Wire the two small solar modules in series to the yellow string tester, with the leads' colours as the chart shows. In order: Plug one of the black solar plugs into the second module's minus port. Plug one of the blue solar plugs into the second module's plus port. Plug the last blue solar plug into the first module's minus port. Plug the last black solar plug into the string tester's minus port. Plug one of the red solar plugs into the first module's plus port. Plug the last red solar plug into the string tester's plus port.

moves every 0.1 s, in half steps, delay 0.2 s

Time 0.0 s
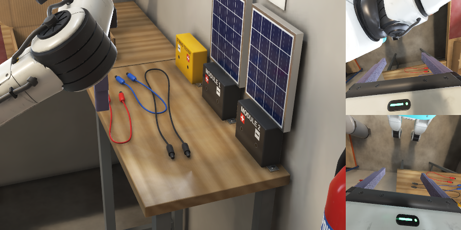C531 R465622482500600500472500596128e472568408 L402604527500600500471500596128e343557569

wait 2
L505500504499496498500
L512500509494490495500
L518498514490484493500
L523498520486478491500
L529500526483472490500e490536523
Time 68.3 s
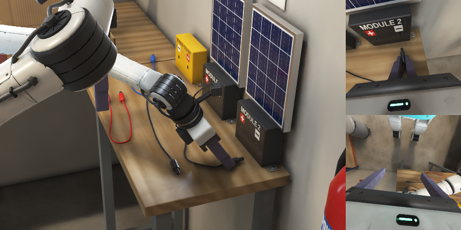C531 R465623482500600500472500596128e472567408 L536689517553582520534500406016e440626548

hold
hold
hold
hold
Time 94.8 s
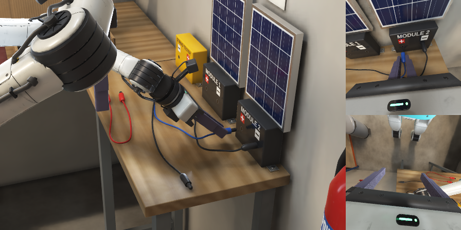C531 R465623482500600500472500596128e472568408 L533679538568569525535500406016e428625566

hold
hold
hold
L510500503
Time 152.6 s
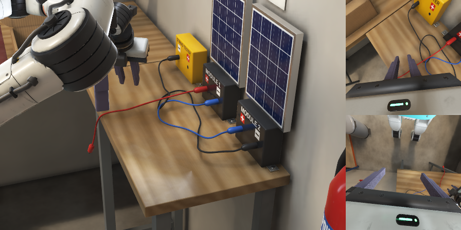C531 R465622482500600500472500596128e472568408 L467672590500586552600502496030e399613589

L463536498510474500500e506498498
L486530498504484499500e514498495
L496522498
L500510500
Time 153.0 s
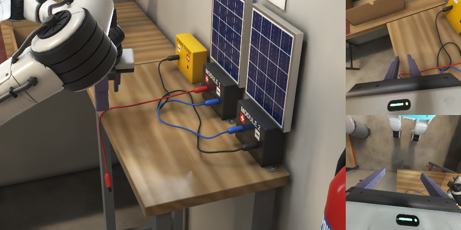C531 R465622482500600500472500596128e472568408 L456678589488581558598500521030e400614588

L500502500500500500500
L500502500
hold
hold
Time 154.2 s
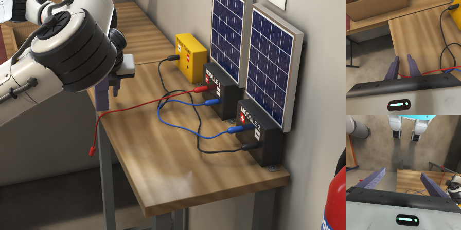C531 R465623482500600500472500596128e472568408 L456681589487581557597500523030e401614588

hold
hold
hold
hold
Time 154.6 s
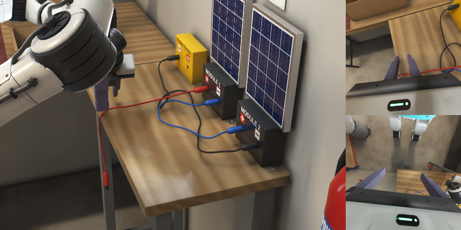C531 R465623482500600500472500596128e472568408 L456681589487581557597500523030e401614588

hold
hold
hold
hold
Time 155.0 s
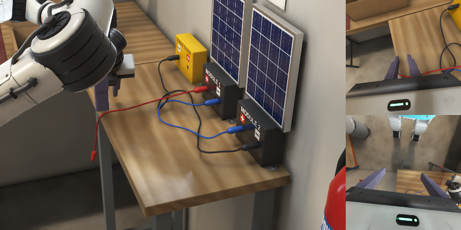C531 R465623482500600500472500596128e472568408 L456681589487581557597500523030e401614588

hold
hold
hold
hold
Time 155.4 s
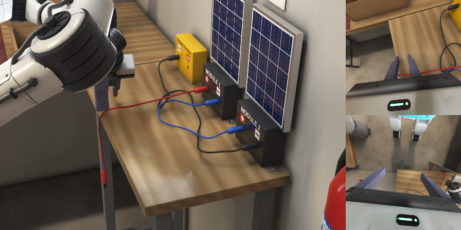C531 R465623482500600500472500596128e472568408 L456681589487581557597500523030e401614588

hold
hold
hold
hold
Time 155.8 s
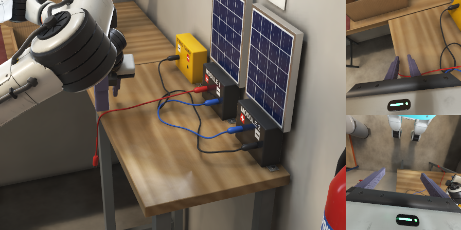C531 R465623482500600500472500596128e472568408 L456681589487581557597500523030e401614588

hold
hold
hold
hold
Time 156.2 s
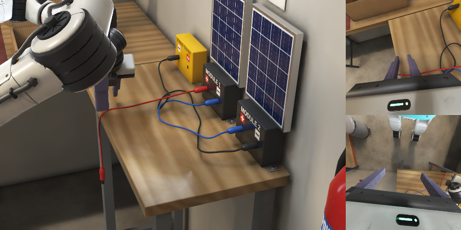C531 R465623482500600500472500596128e472568408 L456681589487581557597500523030e401614588

hold
hold
hold
hold
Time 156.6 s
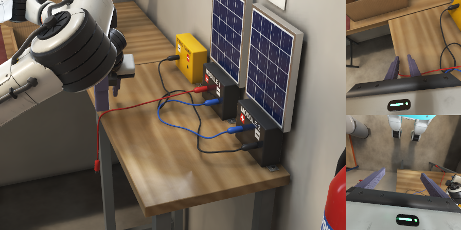C531 R465623482500600500472500596128e472568408 L456681589487581557597500523030e401614588

hold
hold
hold
hold
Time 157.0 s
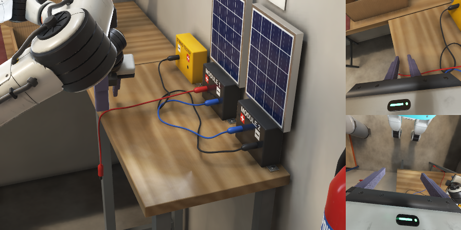C531 R465623482500600500472500596128e472568408 L456681589487581557597500523030e401614588

hold
hold
hold
hold
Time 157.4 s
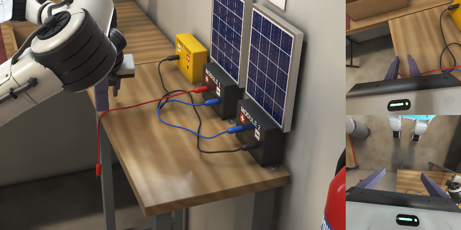C531 R465623482500600500472500596128e472568408 L456681589487581557597500523030e401614588

hold
hold
hold
hold
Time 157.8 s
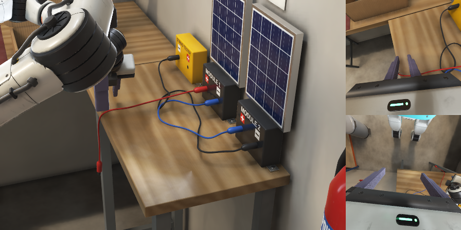C531 R465623482500600500472500596128e472568408 L456681589487581557597500523030e401614588

hold
hold
hold
hold
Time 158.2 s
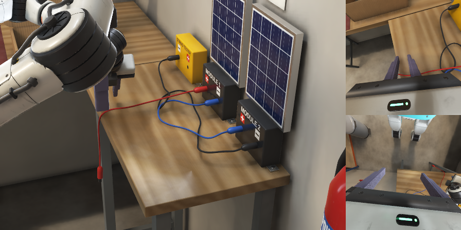C531 R465623482500600500472500596128e472568408 L456681589487581557597500523030e401614588

hold
hold
hold
hold
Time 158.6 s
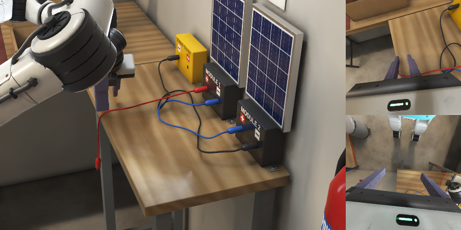C531 R465623482500600500472500596128e472568408 L456681589487581557597500523030e401614588

hold
hold
hold
hold
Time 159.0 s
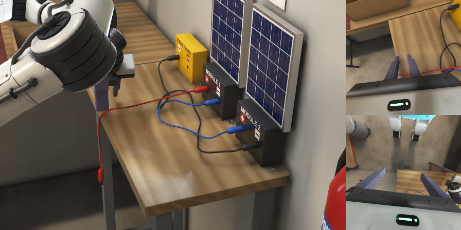C531 R465623482500600500472500596128e472568408 L456681589487581557597500523030e401614588

hold
hold
hold
hold
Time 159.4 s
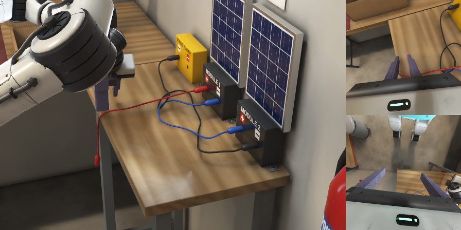C531 R465623482500600500472500596128e472568408 L456681589487581557597500523030e401614588

hold
hold
hold
hold
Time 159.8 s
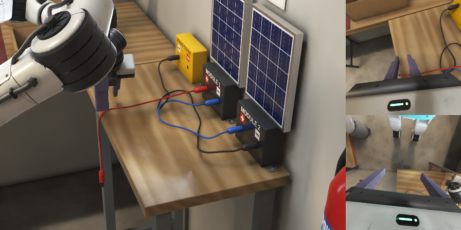C531 R465623482500600500472500596128e472568408 L456681589487581557597500523030e401614588

hold
hold
hold
hold
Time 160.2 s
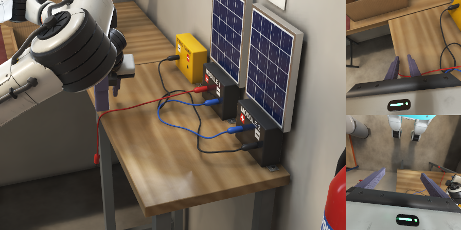C531 R465623482500600500472500596128e472568408 L456681589487581557597500523030e401614588

hold
hold
hold
hold
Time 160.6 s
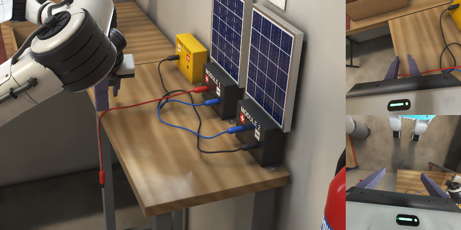C531 R465623482500600500472500596128e472568408 L456681589487581557597500523030e401614588

hold
hold
hold
hold
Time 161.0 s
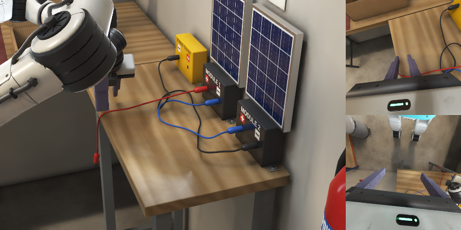C531 R465623482500600500472500596128e472568408 L456681589487581557597500523030e401614588

hold
hold
hold
hold
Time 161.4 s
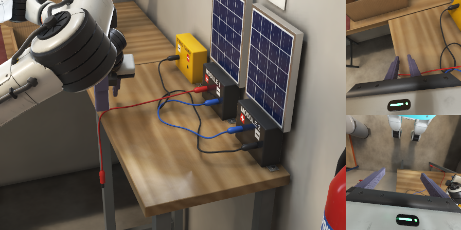C531 R465623482500600500472500596128e472568408 L456681589487581557597500523030e401614588

hold
hold
hold
hold
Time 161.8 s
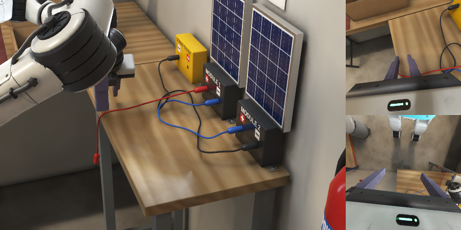C531 R465623482500600500472500596128e472568408 L456681589487581557597500523030e401614588

hold
hold
hold
hold
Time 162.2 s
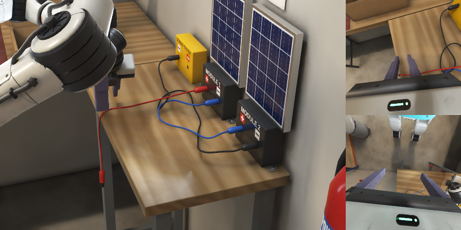C531 R465623482500600500472500596128e472568408 L456681589487581557597500523030e401614588

hold
hold
hold
hold
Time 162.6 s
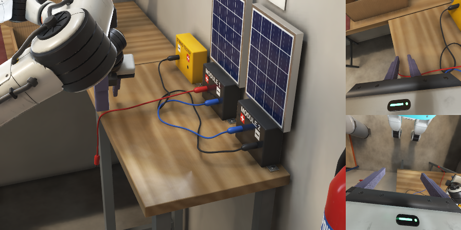C531 R465623482500600500472500596128e472568408 L456681589487581557597500523030e401614588

hold
hold
hold
hold
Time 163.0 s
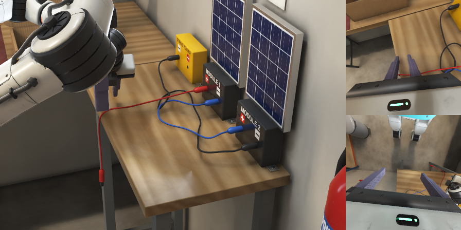C531 R465623482500600500472500596128e472568408 L456681589487581557597500523030e401614588

hold
hold
hold
hold
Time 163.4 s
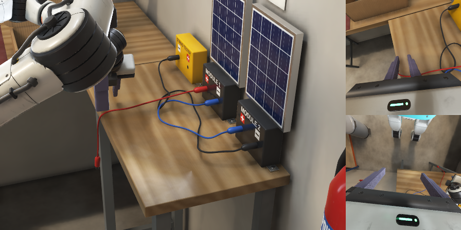C531 R465623482500600500472500596128e472568408 L456681589487581557597500523030e401614588

hold
hold
hold
hold
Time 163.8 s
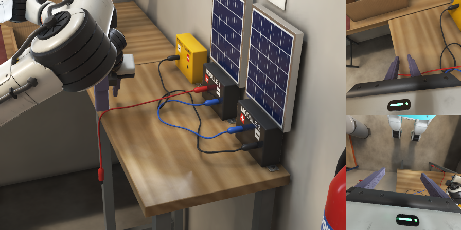C531 R465623482500600500472500596128e472568408 L456681589487581557597500523030e401614588

hold
hold
hold
hold
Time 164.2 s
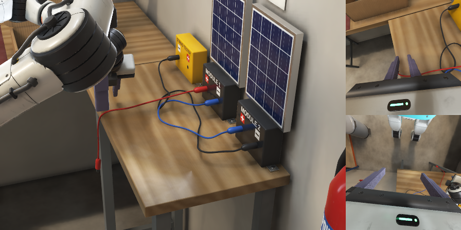C531 R465623482500600500472500596128e472568408 L456681589487581557597500523030e401614588

hold
hold
hold
hold
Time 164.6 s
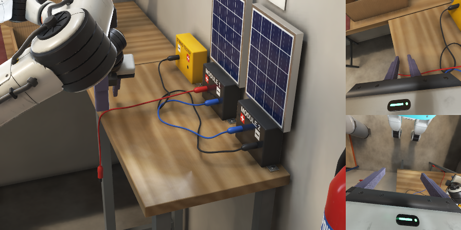C531 R465623482500600500472500596128e472568408 L456681589487581557597500523030e401614588

hold
hold
hold
hold
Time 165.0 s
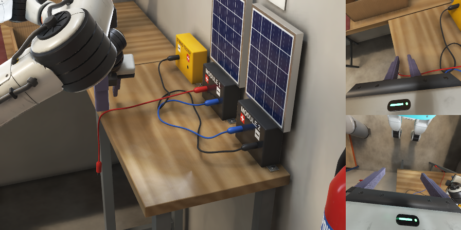C531 R465623482500600500472500596128e472568408 L456681589487581557597500523030e401614588

hold
L501498492493512508510
L502496483485524514500
L503494480479536518500
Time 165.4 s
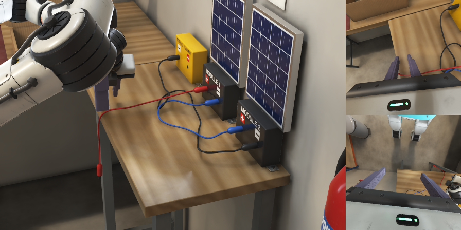C531 R465623482500600500472500596128e472568408 L456681589487581557598501522030e401614588

L503496478473546520500
L503496478471550522500
L503496478470552520500
L504496479470554517500
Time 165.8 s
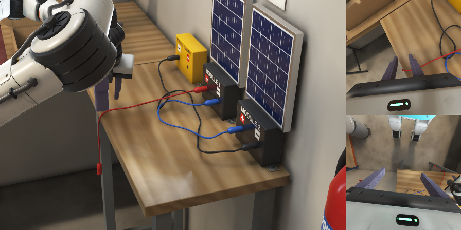C531 R465623482500600500472500596128e472568408 L456680584490588546598516491040e397612589

L503494480472556516500
L501496482472556513500
L503496480473556510500
L503498478473558508500
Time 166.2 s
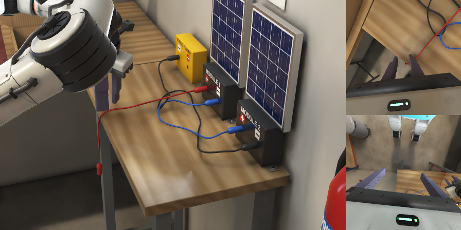C531 R465623482500600500472500596128e472568408 L457679580493595532586522454040e394611591

L502500479474558505500
L503508480476558501500
L502516483477556500500
L502524489482546499500e487502502
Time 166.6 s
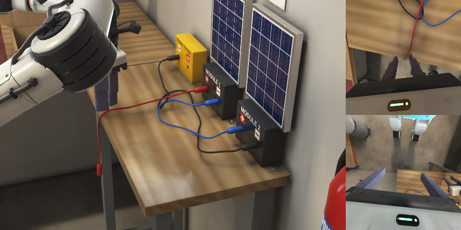C531 R465623482500600500472500596128e472568408 L458678575498599512552511416040e388611592

L501530494487532500500e491502502
L500534497494516499500
L500536500
L500530500
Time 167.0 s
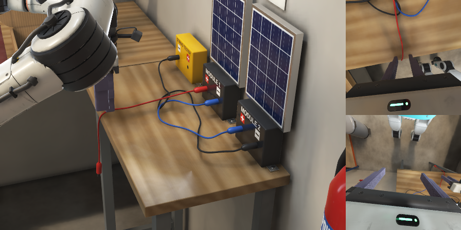C531 R465623482500600500472500596128e472568408 L458684573500600500525500403040e386612593

L500520500500500500460
L500510500
hold
hold
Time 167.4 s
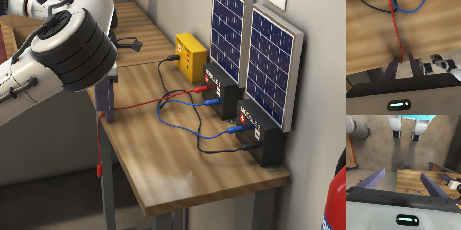C531 R465623482500600500472500596128e472568408 L458690573500600500524500403040e386613592

hold
hold
hold
hold
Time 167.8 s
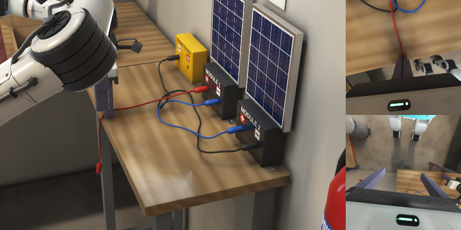C531 R465623482500600500472500596128e472568408 L458690573500600500524500403003e386613592

hold
hold
L504488502
L508474507
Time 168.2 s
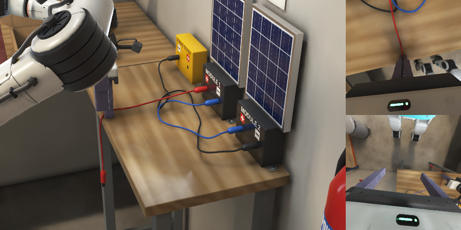C531 R465623482500600500472500596128e472568408 L458690573500600500524500403003e386613592

L513458508499498498500
L516448511
L519438516500500500500
L523432518501504502500
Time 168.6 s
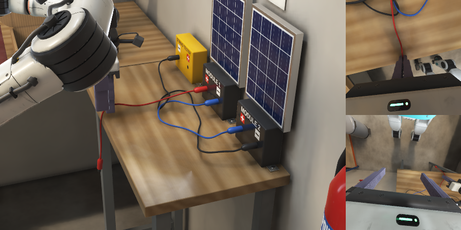C531 R465623482500600500472500596128e472568408 L459685574500600500525500403003e386612592

L524430522501516502500
L522432523500530500500
L523434528500544500500
L524436532500554500500
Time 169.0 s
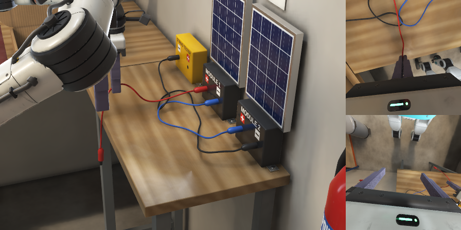C531 R465623482500600500472500596128e472568408 L464669579500600500517500401003e391607592

L524438535500560500500e526470491
L523440538502564499500
L526442541502564499500
L528448544500562500500
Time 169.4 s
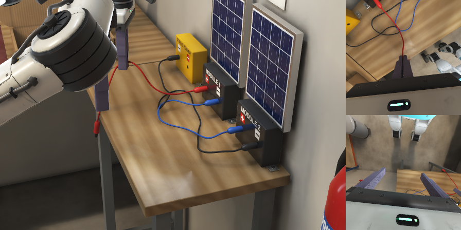C531 R465623482500600500472500596128e472568408 L469655586500600499476499403003e397602590

L532452549502560499500
L534456549502554499500
L528466541503540500500
L522480529503526500500
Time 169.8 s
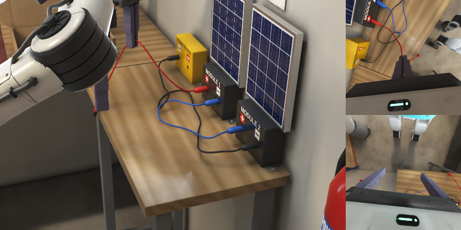C531 R465623482500600500472500596128e472568408 L476643596500600499436499423003e406597585

L512500506502514499500
L508520484502506499500
L506538465500504500500
L507548452500504500500
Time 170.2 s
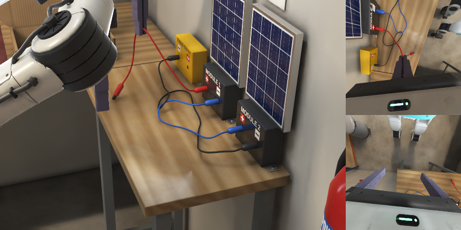C531 R465623482500600500472500596128e472568408 L480641599500600500423500436003e410596583

L509554448500506500500
L510554447497506500500
L512554449497506500500
L512554449500508500500
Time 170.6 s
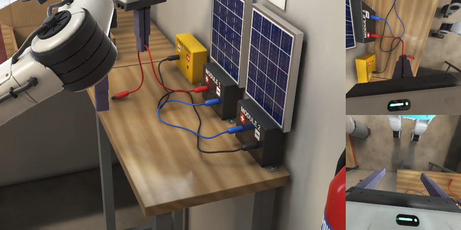C531 R465623482500600500472500596128e472568408 L481650591500600501421500438003e409600584

L512554449500508500500
L512552449499508498500
L512552449499508498500
L513552448500506500500
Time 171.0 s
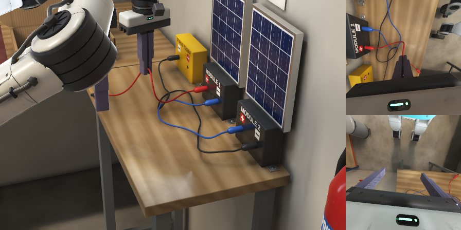C531 R465623482500600500472500596128e472568408 L484662580500600500418500442003e410605584

L516552448500506500500
L514550449500506500500
L512542456
L509532466500504500500
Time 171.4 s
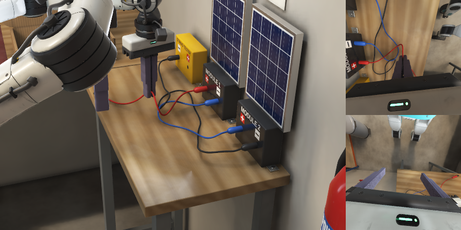C531 R465623482500600500472500596128e472568408 L487674567500600500415500447003e414611581

L506524475
L505518484
L503508490
hold
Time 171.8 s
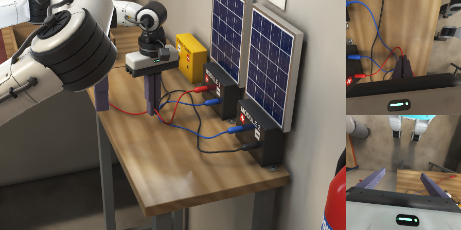C531 R465623482500600500472500596128e472568408 L489681561500600500414500449003e417613579

hold
hold
hold
hold
